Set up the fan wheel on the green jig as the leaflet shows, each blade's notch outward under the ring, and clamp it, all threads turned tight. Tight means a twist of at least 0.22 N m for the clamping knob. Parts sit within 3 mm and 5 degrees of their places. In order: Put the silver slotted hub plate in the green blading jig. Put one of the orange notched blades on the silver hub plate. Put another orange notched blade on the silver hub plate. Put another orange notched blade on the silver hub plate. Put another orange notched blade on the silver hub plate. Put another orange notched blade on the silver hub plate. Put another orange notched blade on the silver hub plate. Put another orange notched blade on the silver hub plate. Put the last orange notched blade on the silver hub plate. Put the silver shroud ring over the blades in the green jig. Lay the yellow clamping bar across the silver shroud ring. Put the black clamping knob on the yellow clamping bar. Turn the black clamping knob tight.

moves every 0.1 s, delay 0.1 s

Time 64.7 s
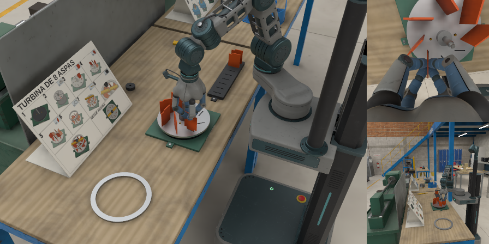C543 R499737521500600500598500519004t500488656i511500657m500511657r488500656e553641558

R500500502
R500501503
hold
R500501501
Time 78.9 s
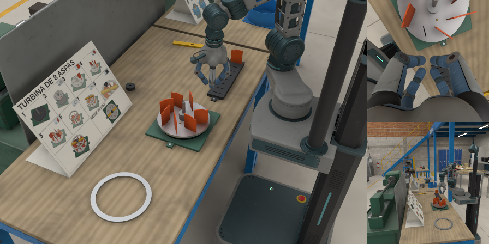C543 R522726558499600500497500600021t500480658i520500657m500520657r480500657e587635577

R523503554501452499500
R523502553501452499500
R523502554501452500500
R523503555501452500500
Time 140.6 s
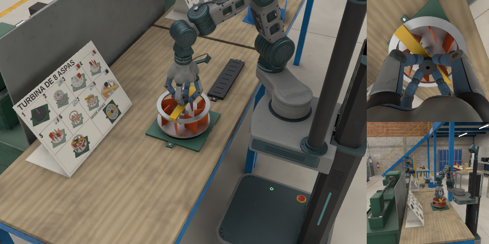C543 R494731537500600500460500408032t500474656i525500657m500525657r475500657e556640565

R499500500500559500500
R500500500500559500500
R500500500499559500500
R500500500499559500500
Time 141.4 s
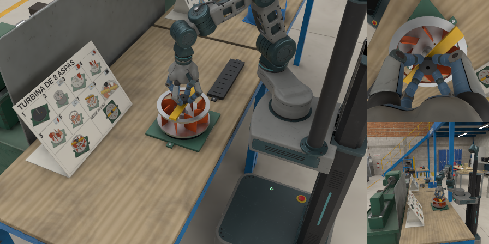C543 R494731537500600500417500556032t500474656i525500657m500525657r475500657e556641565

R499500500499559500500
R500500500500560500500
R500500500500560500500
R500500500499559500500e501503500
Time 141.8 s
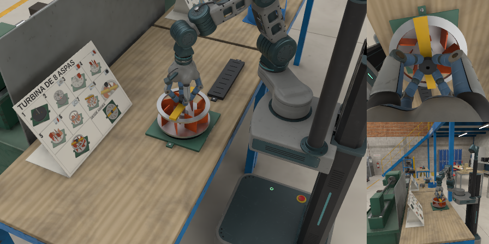C543 R494731537500600501490499599032t500474656i525500657m500525657r475500657e556641564

R500500500499559500500
R500500500500559500500
R499500500500555500500
R500500500499535500500
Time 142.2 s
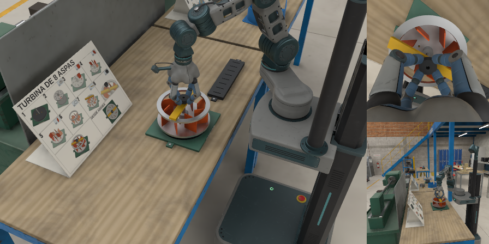C543 R494731537500600501569499573032t500474656i525500657m500525657r475500657e556642564

R500500500499514500500
hold
hold
R500500500500498501500t500505498i490500496m500489495r510500496
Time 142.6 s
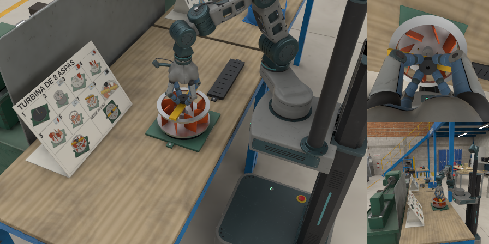C543 R495731537500600500583500556032t500474656i525500657m500525657r475500657e556642564

R500500500500496501500t500502500i497500499m500496499r504500499
R500500500500494500500t500499500i501500500m500501500r499500500
R499500500500490500500t500497500i503500500m500503500r497500500
R499500500500472500500t500495500i505500500m500505500r495500500
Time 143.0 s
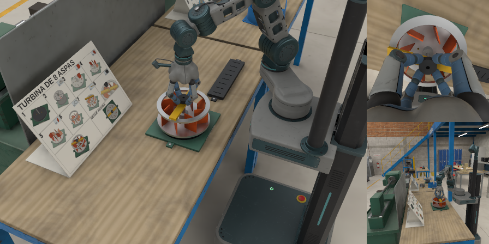C543 R494731537500600500579500562035t500473657i527500657m500527658r473500658e557642564

R500500500500454500500t500493500i507500500m500508500r493500500
R500500500500445500500t500496501
R500500500500443500500i503500500m500504500
R500500500500443500500t500499501m500501500r499500500e501503500
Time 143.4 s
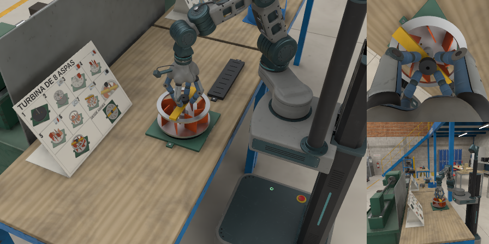C543 R494731537500600500524500597048t500467657i533500657m500534658r467500658e556641565

R500500500500443500500t500499500
R501499500500443500500
R500500500500443500500
R500500500501443500500
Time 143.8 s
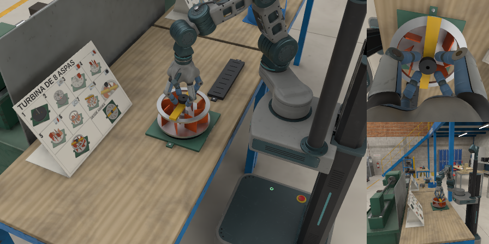C543 R494731537500600500444500583050t500466658i534500657m500535658r466500658e556641565

R500500500500444500500
R500500500500444500500
R500500500500443500500
R500500500500443500500
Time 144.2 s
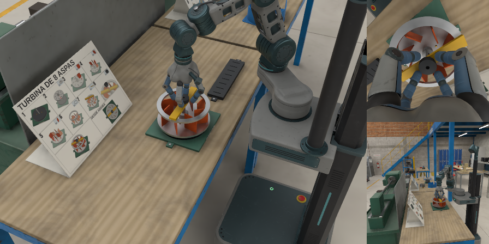C543 R494731537500600500401500514050t500466658i534500657m500535658r466500658e556641565

R500500500501443500500
R500500500501443500500
R500500500500443500500
R500500500500444500500
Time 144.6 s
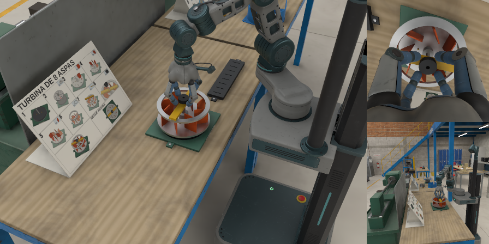C543 R494731537500600500424500435050t500466658i534500657m500535658r466500658e556640565

R500500500500444500500e502503500
R500500500500443500500
R501500500500443501500
R500500500500443501500
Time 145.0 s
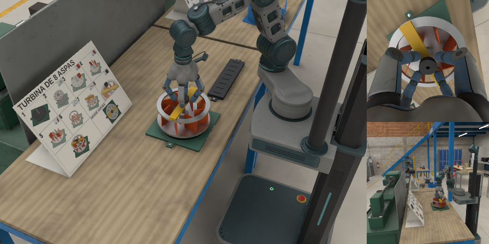C543 R495731537500600500497500400050t500466658i534500657m500535658r466500658e556641565

R500500500501443500500
R500500500501443500500
R500500500500444500500
R500499500500444500500
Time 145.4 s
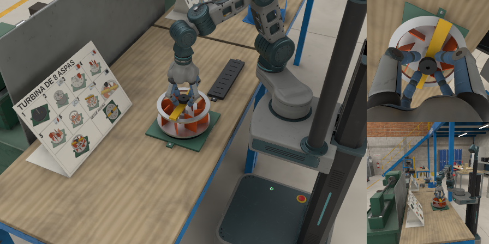C543 R494731537500600500573500431050t500466658i534500657m500535658r466500658e556640565

R500499500500447501500
R500500500500466501500
hold
R500500500500498500500
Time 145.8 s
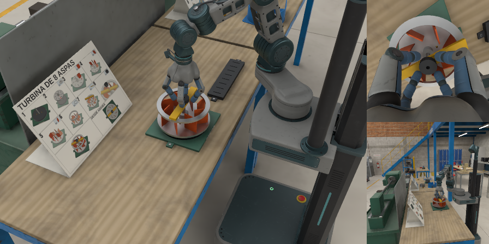C543 R494731537500600500599500485050t500466658i534500657m500535658r466500658e556640565

hold
hold
R500500500500502500500t500505500i495500500m500494500r506500500
R500500500500504500500
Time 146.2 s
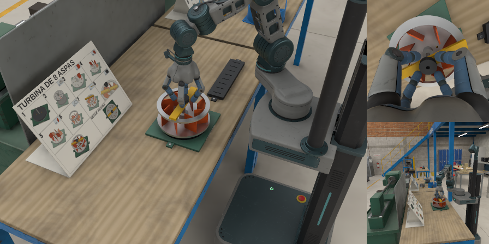C543 R494731537500600500599500485050t500466658i533500657m500534658r466500658e556640565

R500500500500505500500t500505500i495500500m500494500
R500500500500506500500t500505500i495500500m500494500r506500500
R500500500500511500500t500505500i495500500m500494500r505500500
R500500500500519500500t500505500i495500500m500494500r506500500
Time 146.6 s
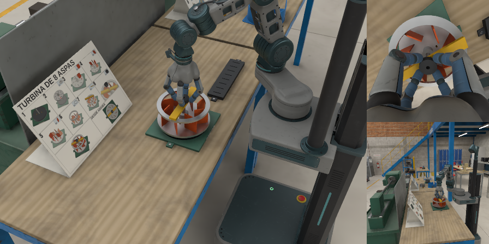C543 R494731537500600500597500477036t500473658i528500658m500527658r473500658e556640565

R500500500500534500500t500502499i497500499m500496498r504500498
R500500500500549500500t500505497i492500496m500490495r509500496e502503500
R500501500500556500500t500508495i486500493m500485492r514500493
R500500500500558500500t500509496r514500493
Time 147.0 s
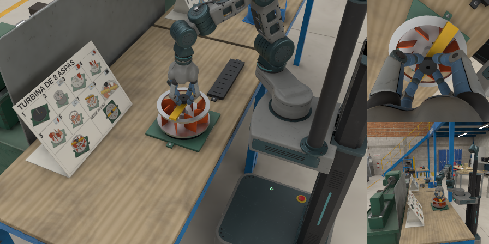C543 R494731537500600500570500429033t500474657i526500657m500526658r474500658e556640565

R500500500499558499500
R500499500499558500500m500486494
R500499500500557500500
R500499500500557500500
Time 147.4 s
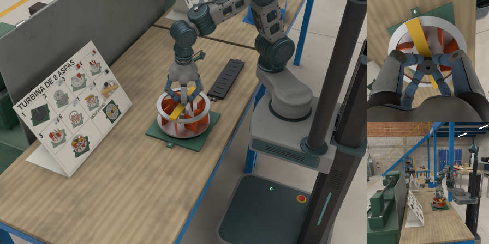C543 R494731537500600500492500400032t500474657i526500657m500526657r475500657e556640565

R500499500500558500500
R500499500499558500500e500503500
R500499500499558500500
R500499500500557500500
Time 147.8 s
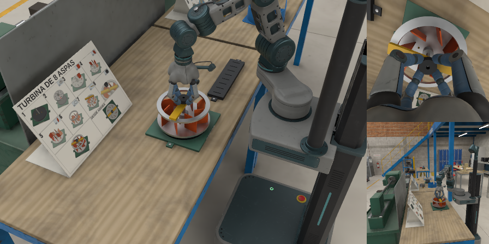C543 R494731537500600500420500440032t500474657i526500657m500526657r475500657e556640565

R500499500500557500500
R500499500499558500500
R500499500499558500500
R499499500500558500500
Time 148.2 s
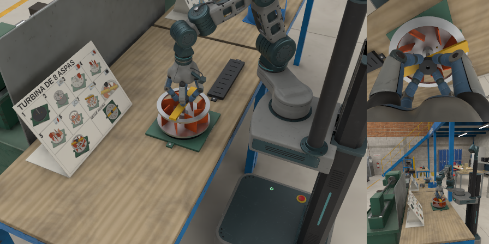C543 R495731537500600500402500520033t500474657i526500657m500526657r475500657e556641565

R499499500500558500500e501503500
R500499500500558500500
R500499500500559500500
R499499500500555500500
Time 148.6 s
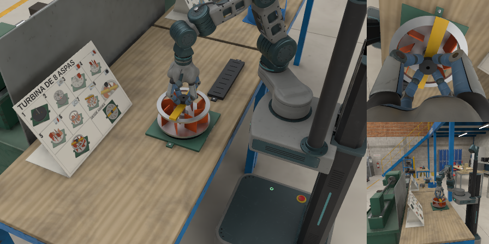C543 R495731537500600500449500586033t500474657i526500657m500526657r474500657e556641564

R500499500500536501500
hold
hold
hold
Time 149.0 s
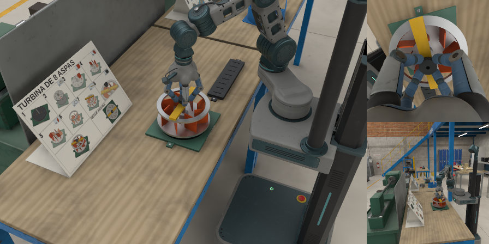C543 R495731537500600500487500599033t500474657i526500657m500526657r474500657e556641564

hold
hold
R499499500
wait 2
Rt500504498i493500497m500493497r507500497
Rt500501500i501500500m500501500r501500500
Rt500498500i502500500m500502500r498500500
Rt500496500i504500500m500504500r496500500
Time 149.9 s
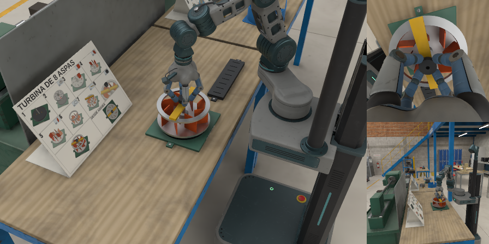C543 R494731537500600500487500599035t500473657i527500657m500527658r473500658e556641564

Rt500490500i510500500m500511500r489500500
Rt500484500i513500500m500514500r484500499
Rt500489500m500511500r488500500
Rt500495500r494500500
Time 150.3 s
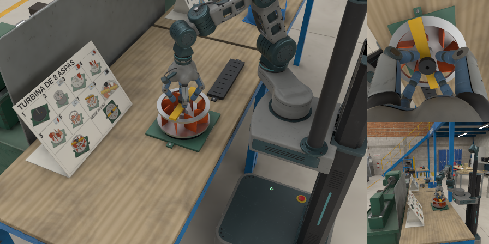C543 R494731537500600500489500599059t500460657i537500657m500538658r461500657e556641564

Rr499500500
Rr501500500
R501494500
R500484500
R500470500498500504500
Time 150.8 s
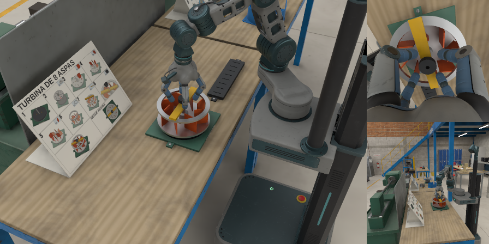C543 R494730537500600500489500599064t500458657i541500657m500542658r458500657e557641565

R501458501494500512500
R503451502489500522500
R505449502485500532500
R504451502483500537500
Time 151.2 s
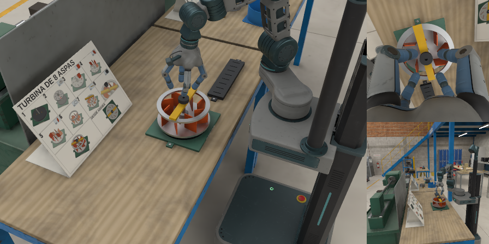C543 R494714537483598492488506599064t500458657i541500657m500542658r459500657e571637571

R504452501483500538500e580499519
R503458501486500531500
R503466500490500521500
R500479500494500512500
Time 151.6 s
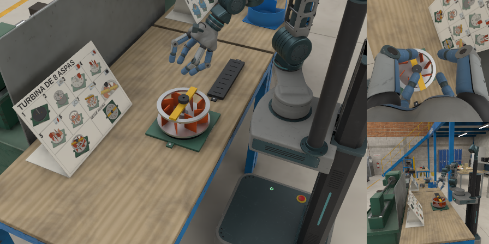C543 R495693537437573472482521596064t500458657i541500657m500542658r459500657e602636579

R499492500
hold
hold
hold
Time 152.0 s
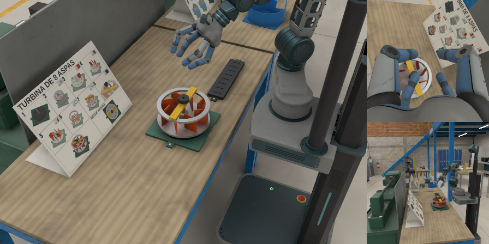C543 R495688537430564469479523595064t500458657i541500657m500542658r459500657e608637580

hold
hold
R500501500
hold
hold
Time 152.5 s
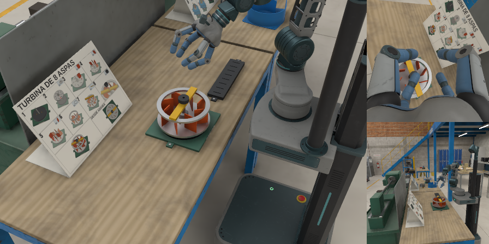C543 R494688537430564469479524595064t500458657i541500657m500542658r459500657e608637580

hold
hold
hold
hold
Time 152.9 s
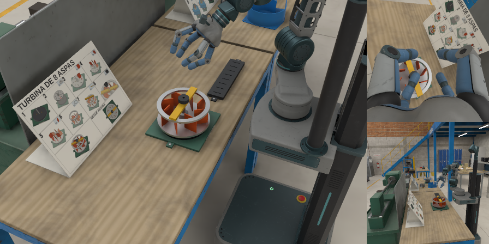C543 R494688537430564469479523595064t500458657i541500657m500542658r459500657e608637580

hold
hold
hold
hold
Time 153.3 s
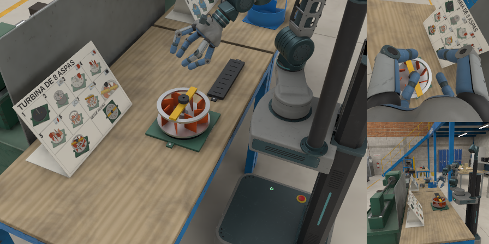C543 R494688537430564469479523595064t500458657i541500657m500542658r459500657e608637580

done
